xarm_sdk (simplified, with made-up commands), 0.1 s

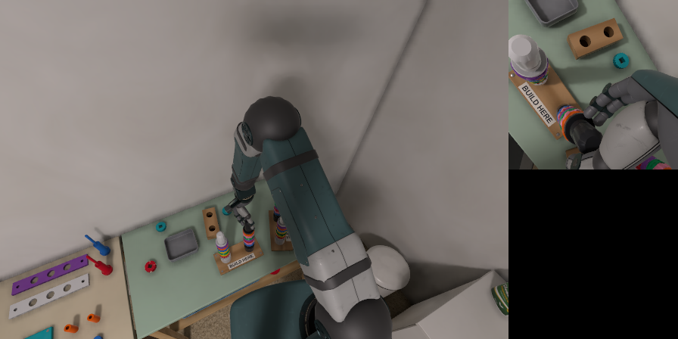R 437 136 234, -51 -32 -80, 68 42 -60, 46, tips 15 16 124, 24 77 125, 7 78 125. Base. Camera 15 164 1083, 62 -8 -78, -12 -99 0
arm.set_servo_cartesian([437.1, 136.5, 234.4, -142.9, 0.0, 121.5])
arm.set_gripper_position(406)
arm.move_thumb(14.6, 16.4, 124.3)
arm.move_index(23.9, 76.9, 124.9)
arm.move_middle(6.7, 77.5, 124.8)
base.move(0.0, 0.0, 0.0)

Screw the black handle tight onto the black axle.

arm.set_servo_cartesian([435.8, 136.4, 234.3, -142.9, 0.0, 150.5])
arm.set_gripper_position(404)
arm.move_thumb(14.7, 16.7, 124.3)
arm.move_index(23.8, 76.2, 124.9)
arm.move_middle(6.7, 77.6, 124.8)
base.move(0.1, 0.0, 0.0)
